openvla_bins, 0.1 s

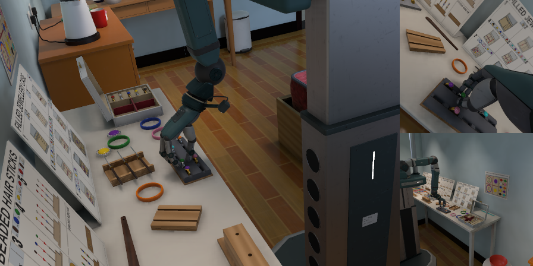R -45 66 1114, 14 87 47, -92 29 -26, 16, tips 15 31 124, 24 62 125, 6 63 125. Base. Camera 615, -14 -87 -47

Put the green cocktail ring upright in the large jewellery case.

128 128 128 128 128 128 38 128 130 128 128 126 128 128 127 128 128 128 128
